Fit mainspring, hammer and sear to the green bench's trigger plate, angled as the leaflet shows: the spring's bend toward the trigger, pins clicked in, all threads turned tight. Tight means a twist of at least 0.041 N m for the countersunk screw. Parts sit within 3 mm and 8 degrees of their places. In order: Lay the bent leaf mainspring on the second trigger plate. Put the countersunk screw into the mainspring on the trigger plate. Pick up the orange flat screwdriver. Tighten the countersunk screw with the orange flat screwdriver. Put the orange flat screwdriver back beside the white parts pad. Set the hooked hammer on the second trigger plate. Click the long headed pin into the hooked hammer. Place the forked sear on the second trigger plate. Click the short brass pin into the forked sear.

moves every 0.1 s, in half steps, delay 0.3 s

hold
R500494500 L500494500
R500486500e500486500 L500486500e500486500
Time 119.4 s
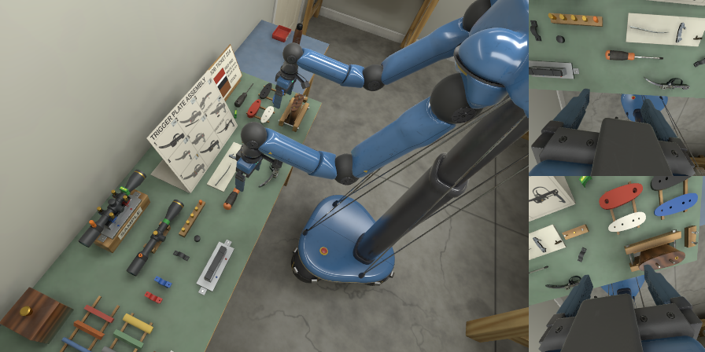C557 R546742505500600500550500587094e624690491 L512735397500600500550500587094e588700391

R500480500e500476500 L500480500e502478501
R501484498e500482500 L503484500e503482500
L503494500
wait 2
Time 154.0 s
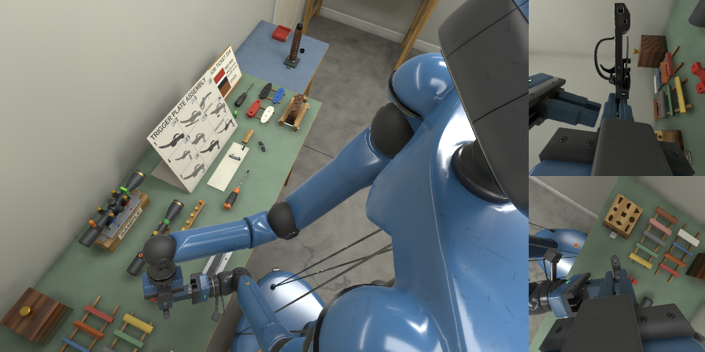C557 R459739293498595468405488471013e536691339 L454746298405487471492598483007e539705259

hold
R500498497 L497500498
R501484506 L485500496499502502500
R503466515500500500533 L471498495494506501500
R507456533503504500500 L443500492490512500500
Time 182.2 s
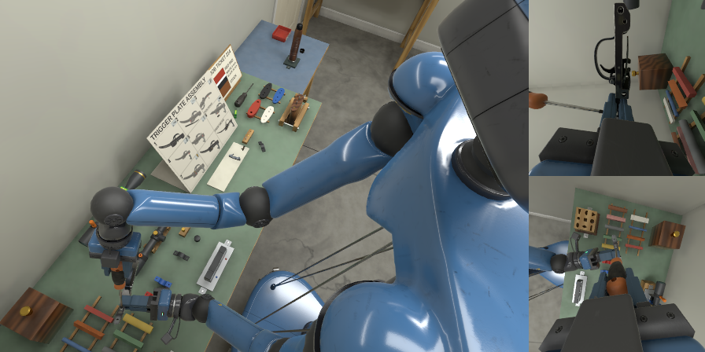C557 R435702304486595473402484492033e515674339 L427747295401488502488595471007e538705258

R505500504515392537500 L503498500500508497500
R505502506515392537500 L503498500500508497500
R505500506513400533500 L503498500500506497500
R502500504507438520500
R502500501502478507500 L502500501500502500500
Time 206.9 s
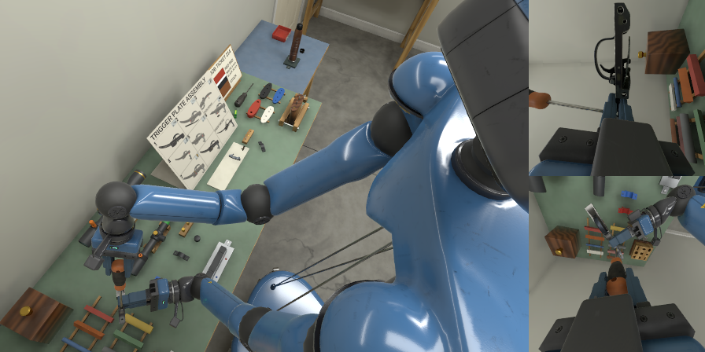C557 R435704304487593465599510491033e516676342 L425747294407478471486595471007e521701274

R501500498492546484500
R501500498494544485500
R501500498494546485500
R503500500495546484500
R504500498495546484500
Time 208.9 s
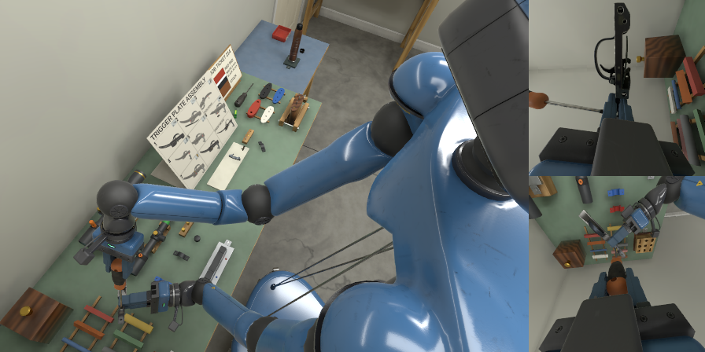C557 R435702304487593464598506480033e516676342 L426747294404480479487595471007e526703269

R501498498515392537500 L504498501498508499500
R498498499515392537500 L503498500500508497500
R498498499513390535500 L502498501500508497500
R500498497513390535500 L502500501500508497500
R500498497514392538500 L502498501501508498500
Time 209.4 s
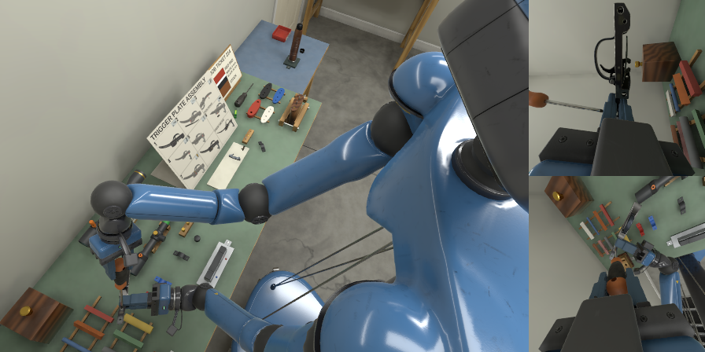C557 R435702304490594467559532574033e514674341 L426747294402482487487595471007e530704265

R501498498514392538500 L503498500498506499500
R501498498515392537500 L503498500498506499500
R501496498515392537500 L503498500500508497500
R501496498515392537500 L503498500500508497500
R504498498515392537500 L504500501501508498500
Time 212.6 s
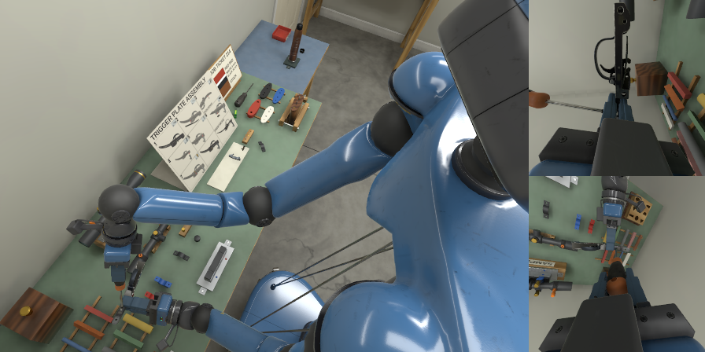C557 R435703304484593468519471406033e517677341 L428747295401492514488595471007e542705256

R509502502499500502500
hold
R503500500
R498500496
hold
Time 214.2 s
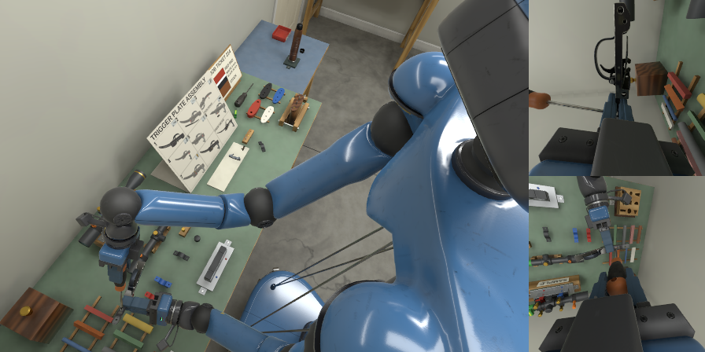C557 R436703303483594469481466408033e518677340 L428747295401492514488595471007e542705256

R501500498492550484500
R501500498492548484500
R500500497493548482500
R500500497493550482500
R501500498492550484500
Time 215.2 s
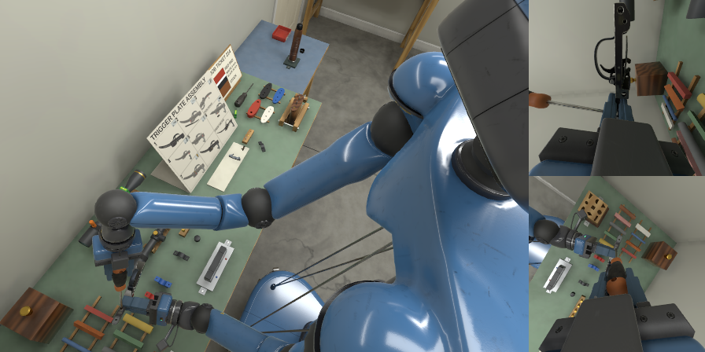C557 R435703303485595472407477470033e516675339 L428747295401492514488595471007e542705256

R501500498498516493500
R500500500496516495500
R502498501500496503500 L500498500
hold
hold
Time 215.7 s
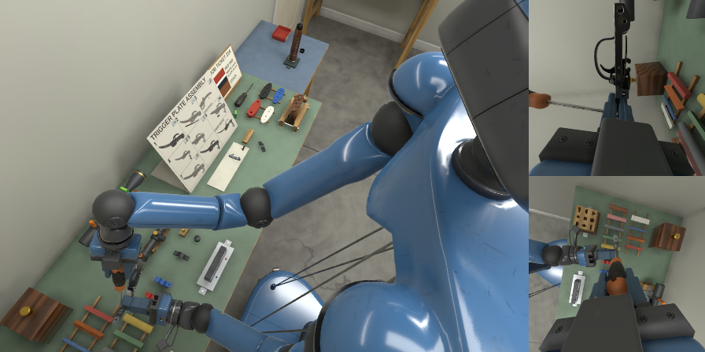C557 R435703303487595473401486501033e516675339 L428747295401492514488595471007e542705256

hold
hold
R501500498498514493500
R500500497496530489500
R501500498496530489500
R501500498496524492500
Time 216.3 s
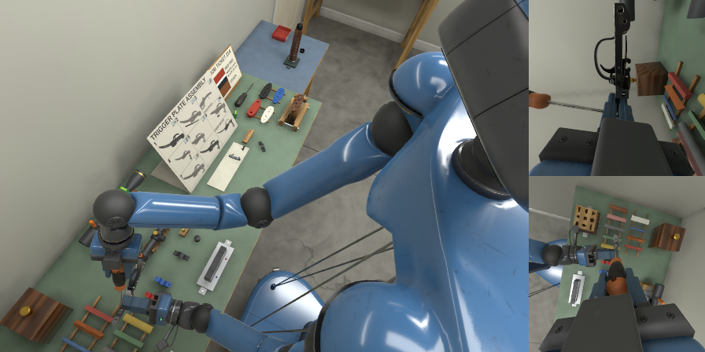C557 R435703303486595473401485499033e516675339 L428747295401491514488595471007e542705256

R501500498496514495500
hold
hold
R500500500498510496500
R500500500498520493500
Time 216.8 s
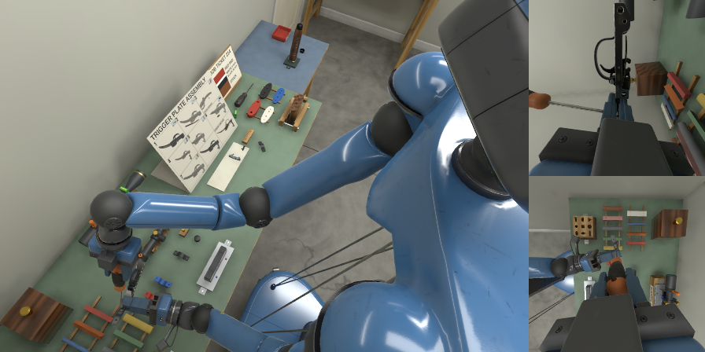C557 R435703303488595473403494522033e515674339 L428747295401492514488595471007e542705256

R503500500496522492500
R503500500496518495500
R503500500498510496500
hold
hold
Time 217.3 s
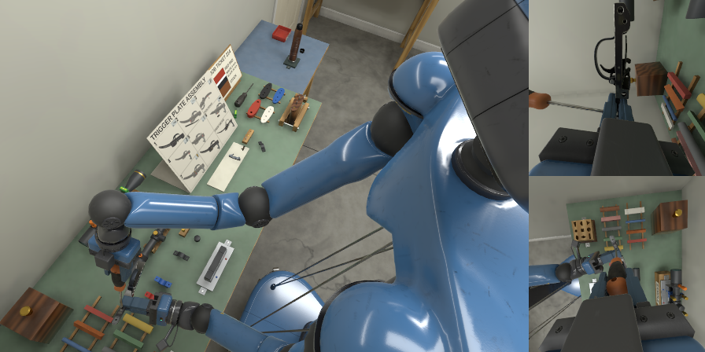C557 R435703303488596473406498533033e515674339 L428747295401492514488595471007e542705256

R500500500498514496500
R500500500496526492500
R500500500494526491500
R501500498496520492500
R501500498498512496500
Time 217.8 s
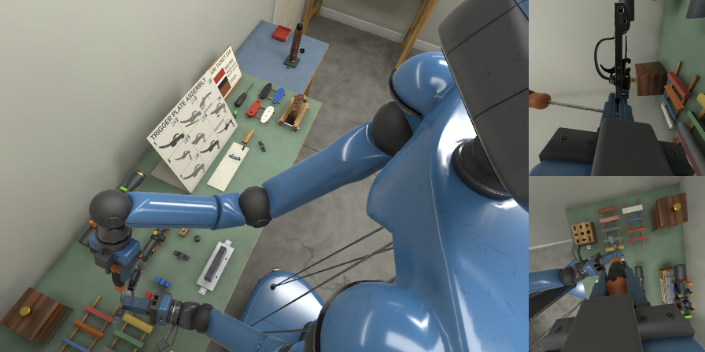C557 R435703303488595473409501541033e515674339 L428747295401492514488595471007e542705256

hold
hold
R501500498498512496500
R500500500496526492500
R500500500494526491500
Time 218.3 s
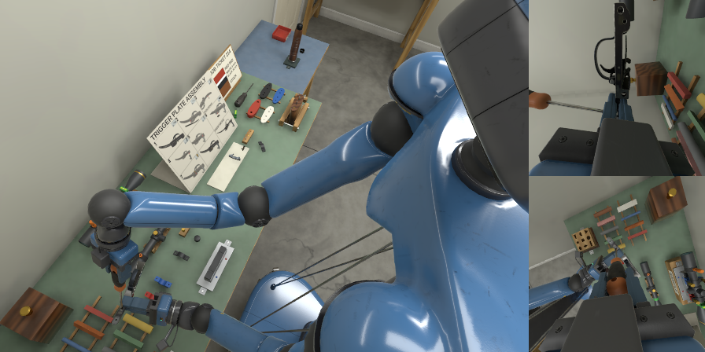C557 R435703303489595472417507555033e514673339 L428747295401492514488595471007e542705256

R500500500496522492500
hold
R503500500498504499500
hold
hold
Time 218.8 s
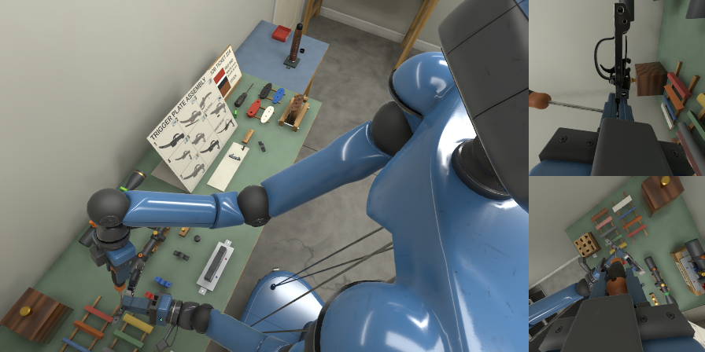C557 R435703303490595472428513569033e514673339 L428747295401492514488595471007e542705256

hold
R500500500496520492500
R500500500494540485500
R501500498494542485500
R501500498494536488500
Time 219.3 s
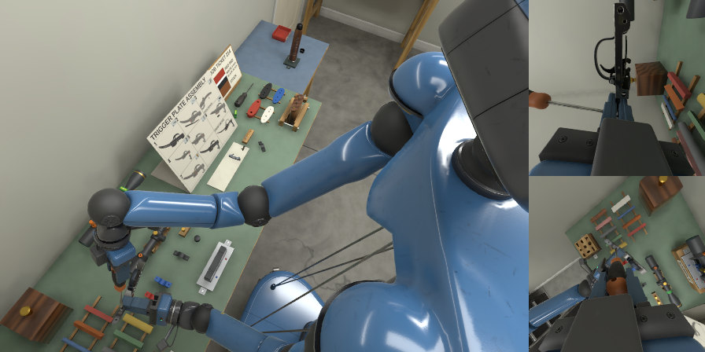C557 R435703303490595472431514571033e514673339 L428747295401492514488595471007e542705256

R503500500496522492500
hold
hold
hold
R500500500496520492500
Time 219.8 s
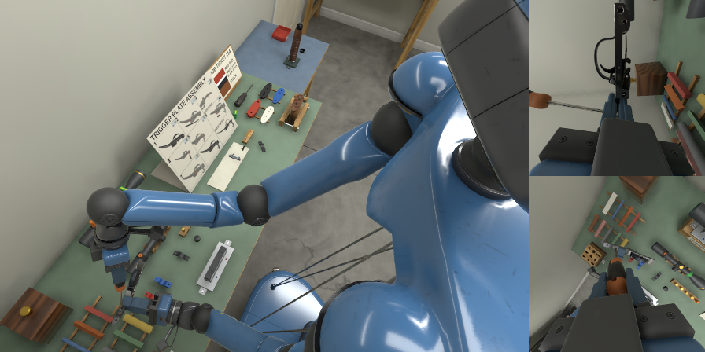C557 R435703303491595471458523588033e514673339 L428747295401492514488595471007e542705256

R500500500494538485500
R501500498494542485500
R503500500494538488500
R503500500496522492500
hold
hold
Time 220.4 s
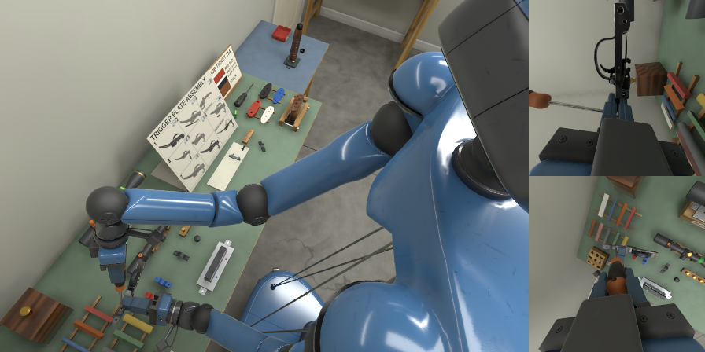C557 R435704303491595470480528594033e514673340 L428747295401492514488595471007e542705256

R501500498496520492500
R500500500494540485500
R503500500494542485500
R503500500494536488500
R503500500496522492500
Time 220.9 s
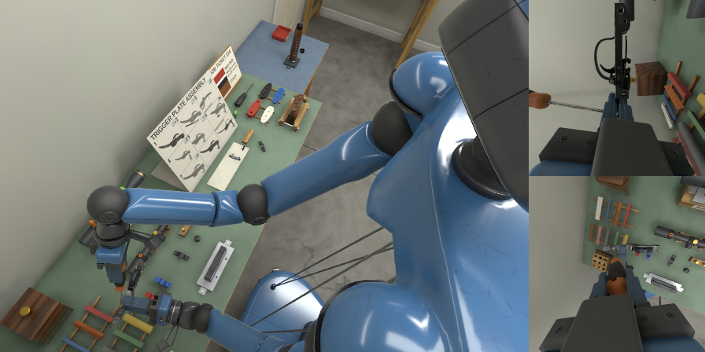C557 R435704303491595469498531595033e514673340 L428747295401492514488595471007e542705256

R501500498498508496500
R501500498
hold
R503500500498502499500
R503500500496520492500
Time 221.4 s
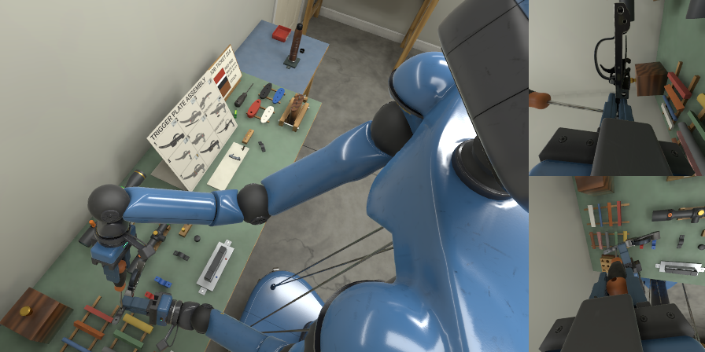C557 R435704303491594468525533591033e514673340 L428747295401492514488595471007e542705256

R502500501495538486500
R503500500494542485500
R503500500493538487500
R501500498496522492500
hold
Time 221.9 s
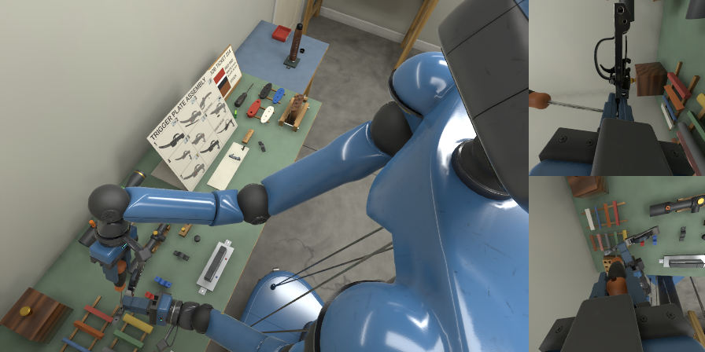C557 R435704303491594468540533585033e514673340 L428747295401492514488595471007e542705256

hold
hold
R503500500496520492500
R502500501494540485500
R503500500494542485500
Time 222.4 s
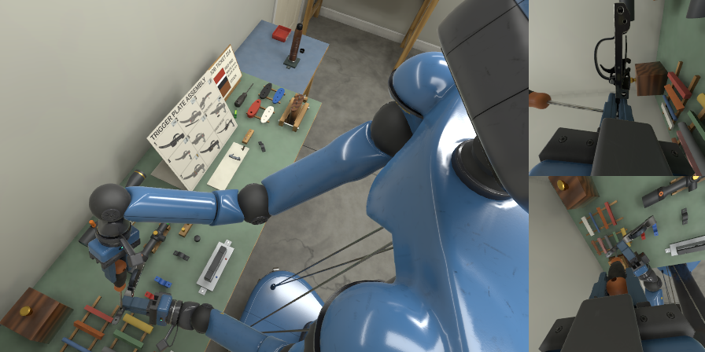C557 R435704303491594467557533576033e514674341 L428747295401492514488595471007e542705256

R503500500494536488500
R503500500496522492500
R501500498498508496500
hold
hold
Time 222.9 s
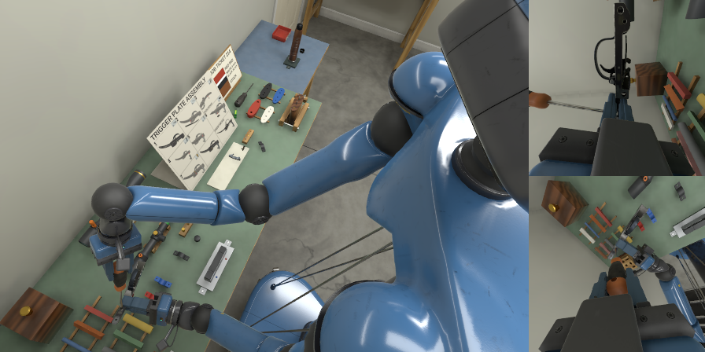C557 R435704304490593466580528553033e515674341 L428747295401492514488595471007e542705256

R502498501496514495500
R502498501496524492500
R503500500498516493500
R501500498498506496500
hold
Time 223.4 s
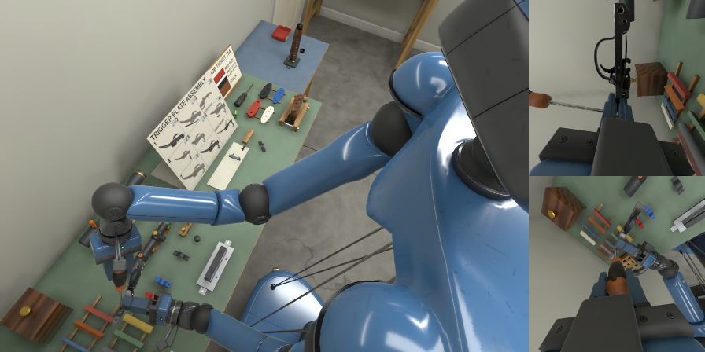C557 R435704304489593465585527546033e515674341 L428747295401492514488595471007e542705256

hold
R502496501500496500506
R503490502500492503500
R505480506500492503500
R506474509
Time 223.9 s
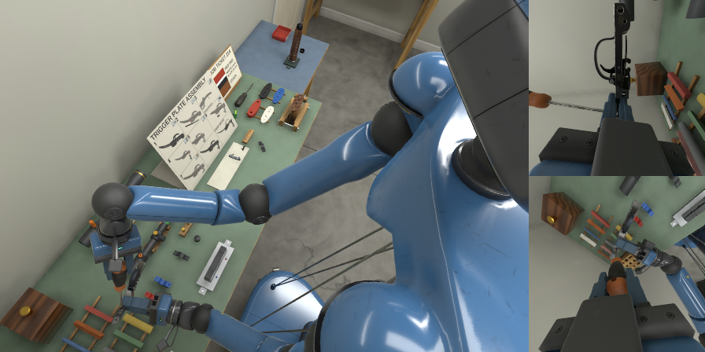C557 R435704304490593465587525542033e515674341 L428747295401492514488595471007e542705256

R504474508
R502480507
R500488503
hold
hold
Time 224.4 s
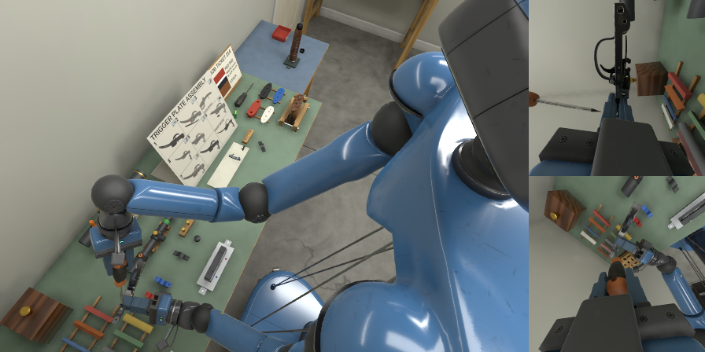C557 R436698305490593465585526546033e514674342 L428747295401491514488595471007e542705256

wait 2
R503488512502498501500
R504480528505492506500
R500494563515476519500
R497516599528462529500
R501526617537454531500
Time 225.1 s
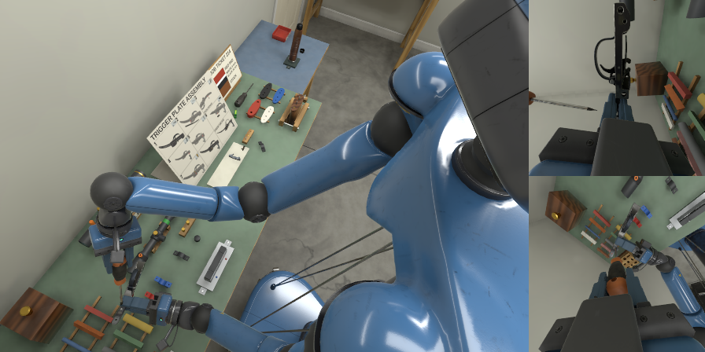C557 R436697307490593466585526546033e514674342 L428747295401491514488595471007e542705256

R508530622539452528500 L502498501502498501500
R516534621543452520500 L499496502502488504500
R524536619546452512500 L496496502504478508500
R533538616545452504500 L496498502504474508500
R539540613545452497500 L497498500504474508500
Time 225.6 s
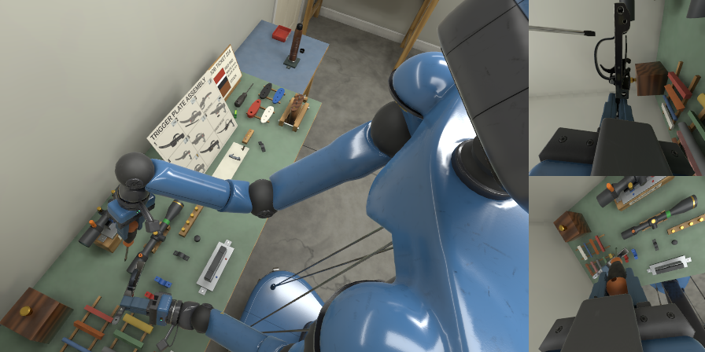C557 R436701333476596485555526579033e521682350 L428747295401491513488595471007e542705256

R547542609544454491500 L500498500504484505500
R555544605542454484500 L500498500
R563544601540454478500
R570544596539456472500
R575546590537456465500
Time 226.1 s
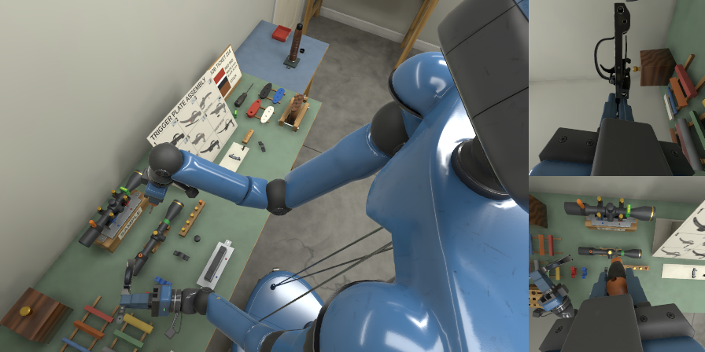C557 R446712365474596514512489599033e533691356 L427747295401485492487595472007e533705262

R578548585533456460500
R584550582530456455500
R589550578528456451500
R595548570523458447500
R600546564518460443500
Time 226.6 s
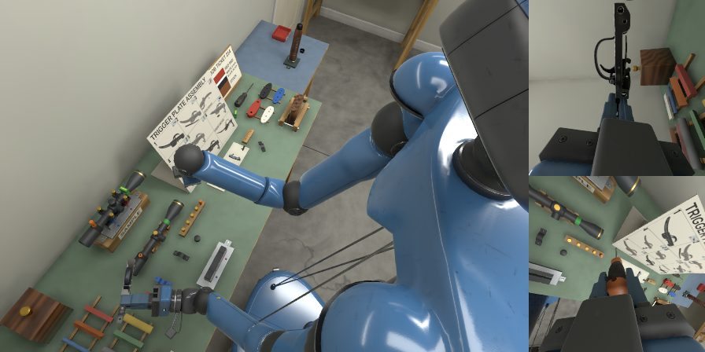C557 R466725391490592538462461584033e546698360 L427747295401485492487595472007e533705262

R602546558513460440500
R597550551509462439500
R572562537505474454500
R543572520503484472500
R516570502
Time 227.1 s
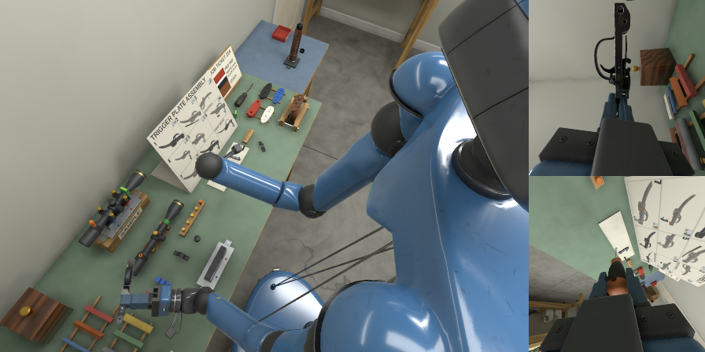C557 R492738410516581556417480552033e560702361 L427747295401485493487595472007e533705262

R500562487
R491552476499500502500
R487546467496500502500
R488546466494500501506
R487548470496500502500
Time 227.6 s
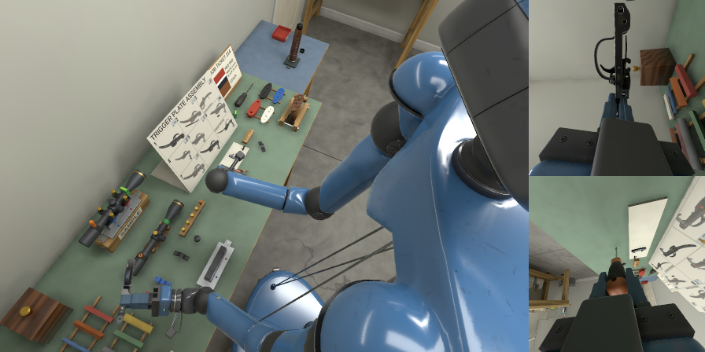C557 R503756414527574561408500540033e565703360 L427747295401485493488595472007e533705262

R489550474496500502500
R491550476496500502500
R491550478496500502506
R492550481496500502500
R494548485495500504500
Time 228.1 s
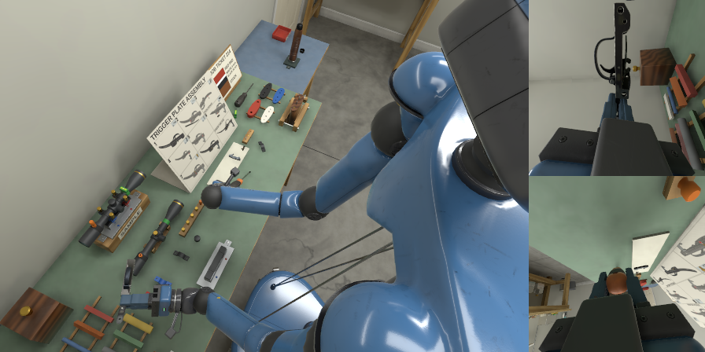C557 R499770406526576560408500540032e560702360 L427747295401485493487595472007e533705262

R497544488
R499534492
R498522496497500500500
hold
hold
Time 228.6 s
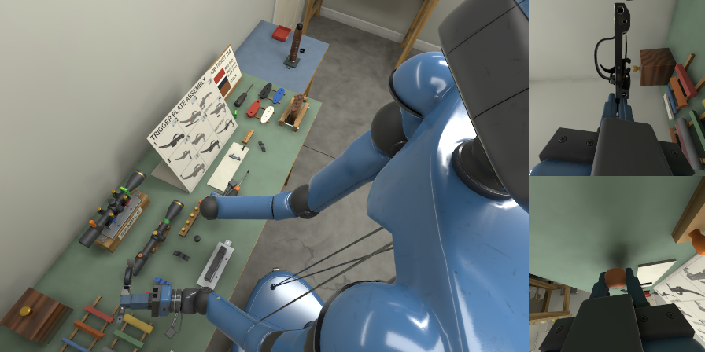C557 R497784401525578557408500540032e553701360 L427747295401485493488595472007e533705262

hold
hold
hold
hold
L501498498
R500500500499500502506
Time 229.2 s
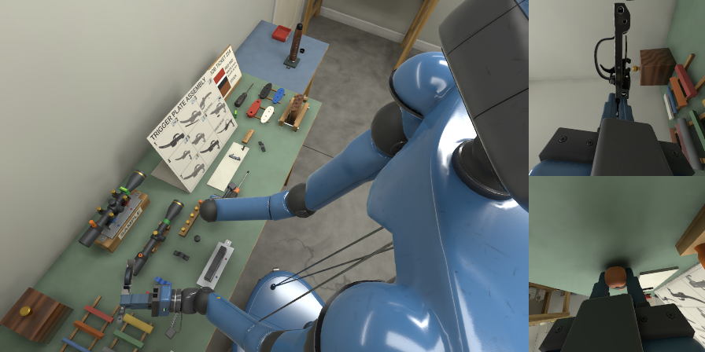C557 R497787400525578557408500540032e551700360 L427747295401485493487595472007e533705262

hold
L500498500
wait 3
R500500500500500500510
R500500500500500500509
hold
hold
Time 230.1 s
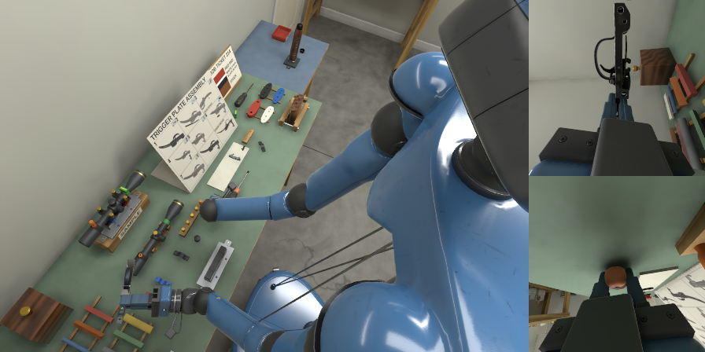C557 R497787400525579557408500540031e551700360 L427747295401485493487595472007e534705262

R503500500
hold
hold
hold
R500490500500500500505
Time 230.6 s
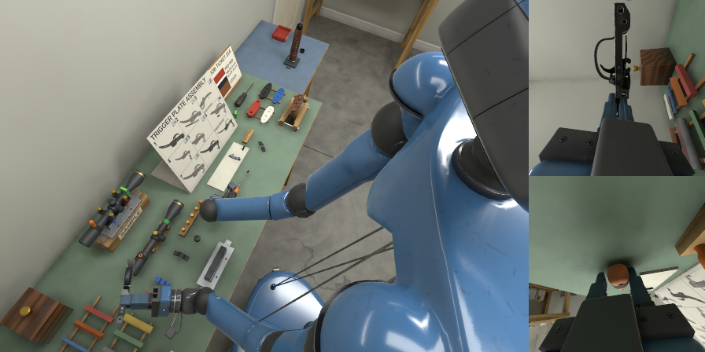C557 R497787400525579557408500540040e551700360 L427747295401485493487595472007e534705262

R500478500
R500462500
R503452500
R503460500
R502474501
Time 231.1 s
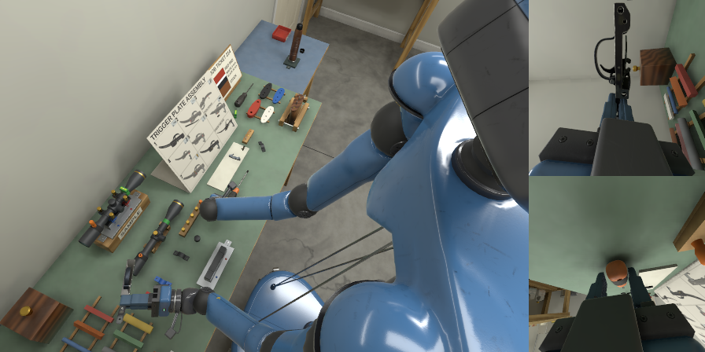C557 R497784400525579557408500540040e553700360 L427747295401485493487595472007e534705262

R500486500
R500496500
hold
hold
hold
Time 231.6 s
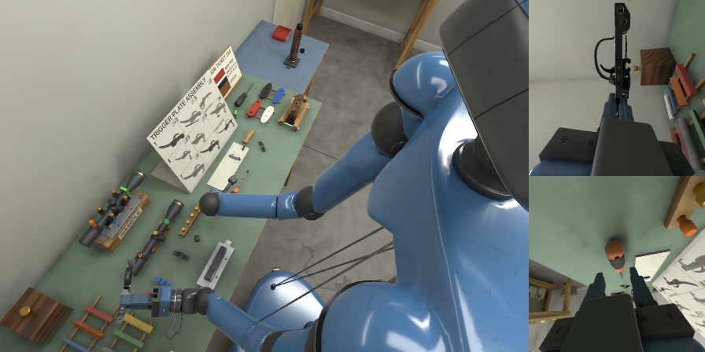C557 R497775400525579557408500540045e557702359 L427747295401485493487595472007e534705262

B500496500
B501489500
B502481500
B502473500
B502466499
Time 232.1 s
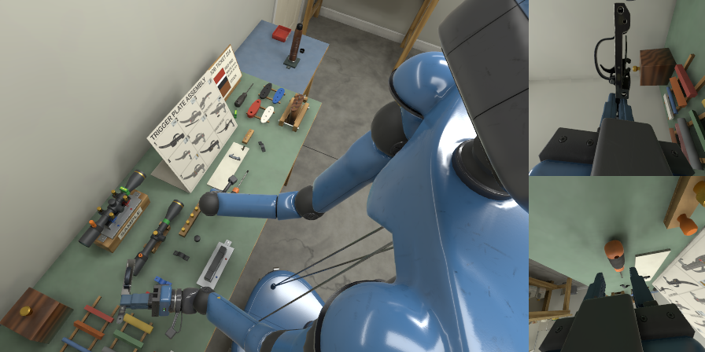C557 R497775401525578557408500540045e557702360 L427747295401485493488595472007e534705262

B503459499
B503454499
B503449500
B504446500
B504443500
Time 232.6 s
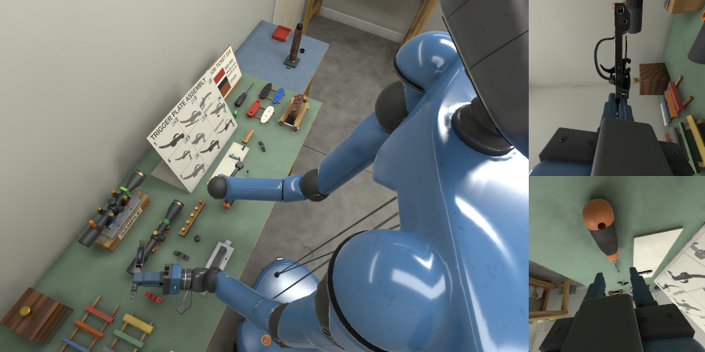C557 R503775419525578557408500540045e562702375 L433747313401485493487595472007e539705278

B504440499
B504438499
B505438499
B505439499
B504441499
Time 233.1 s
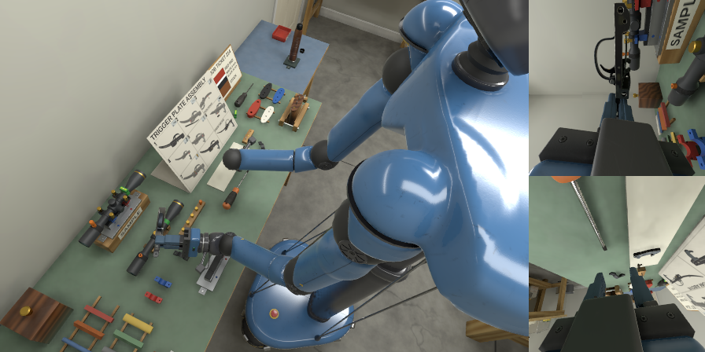C557 R514775449525578557408500540045e572702404 L443747344401485493487595472007e548705307

B503444500
B504448500
B504452499
B503457499
B502463500
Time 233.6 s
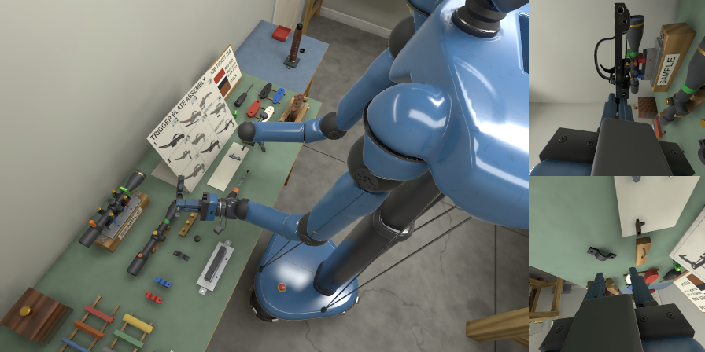C557 R524776481525579556409500541045e583702437 L454747376401485493487595472007e559705340

B502469500
B502476500
B501484500
B500492500
hold
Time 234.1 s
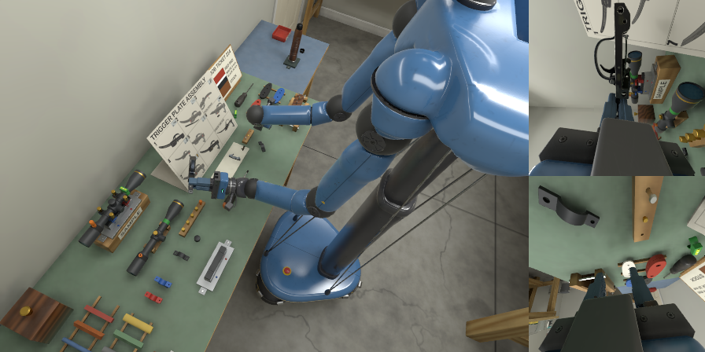C557 R532776502525579556409500541045e591702458 L460747397401485493487595471007e566705361

hold
hold
hold
hold
hold
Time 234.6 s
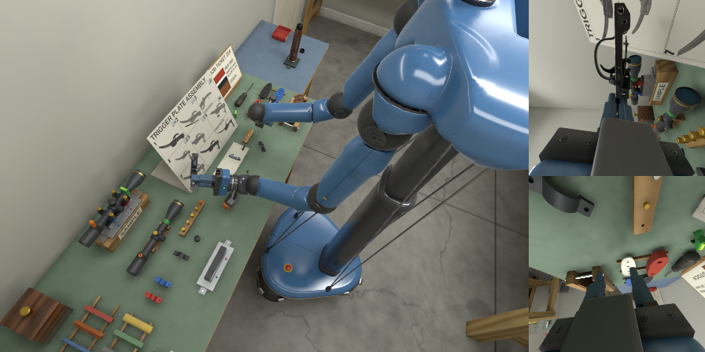C557 R532775504525579557409500541045e592702463 L461747399401485493487595472007e568705366

R495498494498512506496 L516506509499502489500
R486494482496528512500 L531516519498504476500
R476488469493544520500 L549526528498506460500
R470486460488556526496 L562532537496508449500
R464486458488560529500 L570534543496510446500
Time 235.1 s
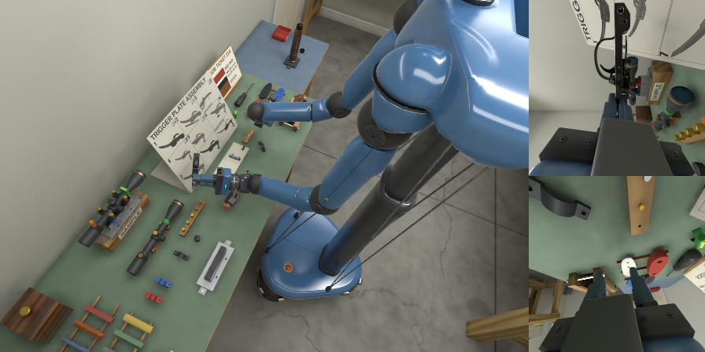C557 R531775504527580554412498547044e592702463 L464748401401491494493595471007e570705364

R463488459488562529497 L573536546496510446500
R463488459488564529500 L573536546494508445500
R458484456486568532500 L579538548495508441500
R454482452486574535500 L588542550494510435500
R450482450486578535500 L597544551493512430500
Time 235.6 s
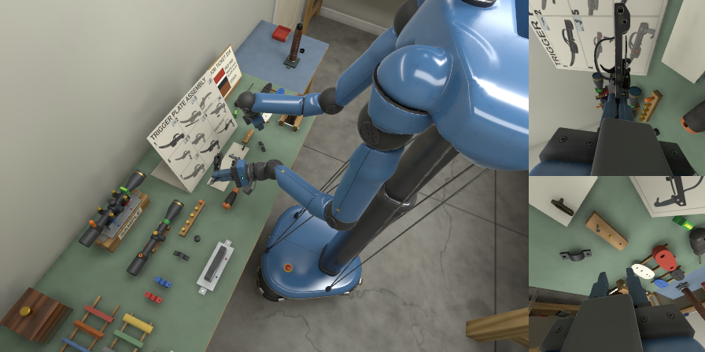C557 R522772492528591530451487586034e583699464 L482758412408539501536586465007e580704353

R448482450485578536500 L604544555494512425500
R455484460487564530500 L607542557493512424500
R471490473490544520500 L609538555493510424500
R485494486494524511500 L600542551492508431500
R495498496 L584552542493508440500
